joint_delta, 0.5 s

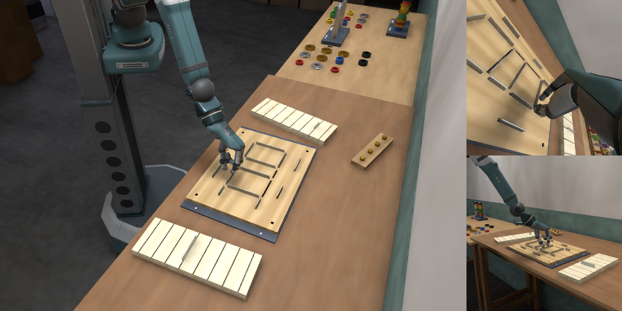R joints 60 45 105 -15 -24, 368 -527 68, -13 -26 -96, 75 -65 8, 4, tips 15 33 125, 16 61 126, 6 44 74. Torso joints 708. Base. Camera 321 -1260 769, 6 74 -66, 100 -8 0

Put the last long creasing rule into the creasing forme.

R575556344601474499t500500500i500500500m500500500 B500500500
